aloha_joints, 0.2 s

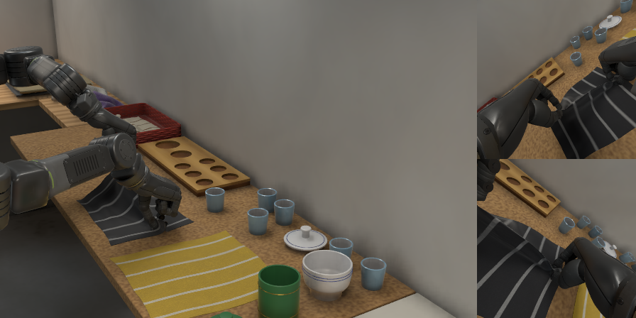R joints 106 115 -104 132 -116 50 -141, 351 -444 15, 4 10 -99, 98 -21 2, 0, tips 15 34 124, 17 47 124, 6 44 64, -10 41 57, -21 41 52. L joints 104 -21 -86 85 57 -84 88, 380 -283 93, -4 -10 -99, -93 37 0, 0, tips 12 -39 124, 18 -51 124, 6 -45 63, -10 -43 56, -22 -42 51. Torso joints 164. Base. Camera -380 -1375 602, 68 65 -35, 69 -72 0
[1.822, -0.368, -1.508, 1.487, 0.987, -1.467, 1.534, 0.00, 0.012, -0.039, 0.124, 0.018, -0.051, 0.124, 0.006, -0.045, 0.063, -0.010, -0.043, 0.056, -0.022, -0.042, 0.051, 1.859, 2.004, -1.815, 2.311, -2.025, 0.873, -2.454, 0.00, 0.015, 0.034, 0.124, 0.017, 0.047, 0.124, 0.006, 0.044, 0.064, -0.010, 0.041, 0.057, -0.021, 0.041, 0.052, 0.164, 0.000, 0.000, 0.000]

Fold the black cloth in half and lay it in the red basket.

[1.823, -0.368, -1.508, 1.487, 0.987, -1.467, 1.534, 0.00, 0.017, -0.055, 0.118, 0.019, -0.037, 0.118, 0.006, -0.044, 0.063, -0.010, -0.042, 0.056, -0.021, -0.042, 0.051, 1.859, 2.004, -1.817, 2.311, -2.027, 0.872, -2.453, 0.00, 0.017, 0.049, 0.119, 0.020, 0.032, 0.117, 0.006, 0.045, 0.063, -0.010, 0.042, 0.056, -0.021, 0.041, 0.051, 0.164, 0.000, 0.000, 0.000]
